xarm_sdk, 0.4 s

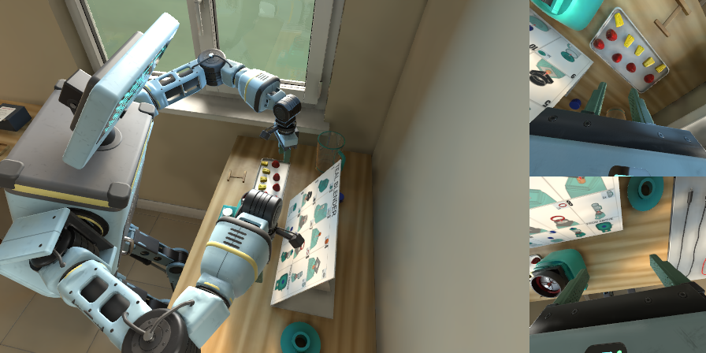R 468 -198 251, 1 0 -100, -20 -98 0, 108. L 568 252 183, 1 1 -100, -27 96 0, 41. Base. Camera 445 -607 1005, 4 68 -74, 100 -5 1
right.set_servo_cartesian([468.0, -198.4, 251.0, -179.8, -0.6, -11.7])
right.set_gripper_position(832)
left.set_servo_cartesian([568.0, 252.0, 183.0, 179.8, 0.5, -164.2])
left.set_gripper_position(314)
base.move(0.0, 0.0, 0.0)

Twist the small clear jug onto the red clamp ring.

right.set_servo_cartesian([469.8, -198.3, 250.5, -179.8, -0.5, -11.7])
left.set_servo_cartesian([569.6, 251.7, 182.1, 179.8, 0.5, -164.2])
base.move(69.6, 5.8, 0.2)
